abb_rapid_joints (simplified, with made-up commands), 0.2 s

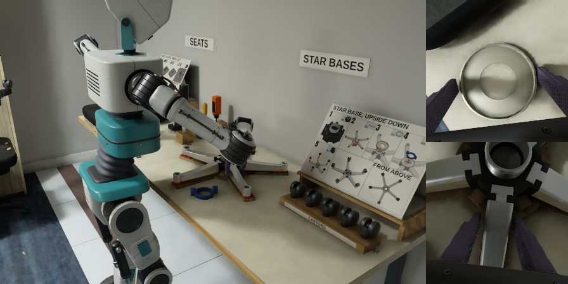R joints 50 44 -70 103 -112 66 -21, 452 -119 43, 11 36 -93, 96 -28 0, 52. L joints 16 107 -77 104 48 -25 -75, 218 663 22, 16 34 -93, 91 -42 0, 128. Torso joints 391. Base. Camera -334 -1238 692, 49 80 -35, 86 -51 1
T_ROB_R: MoveAbsJ [49.6,44.1,-69.7,102.6,-111.6,66.1,-21.4], v10, fine, tool0;
T_ROB_R: g_MoveTo 52.4;
T_ROB_L: MoveAbsJ [15.8,106.8,-77.2,104.2,48.3,-25.4,-74.5], v10, fine, tool0;
T_ROB_L: g_MoveTo 128.0;
Set_torso [391.2];
Set_base [0.0,0.0,0.0];

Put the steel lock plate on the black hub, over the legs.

T_ROB_L: MoveAbsJ [15.9,105.8,-77.6,103.5,47.1,-25.4,-73.6], v40, fine, tool0;
T_ROB_L: g_MoveTo 88.0;
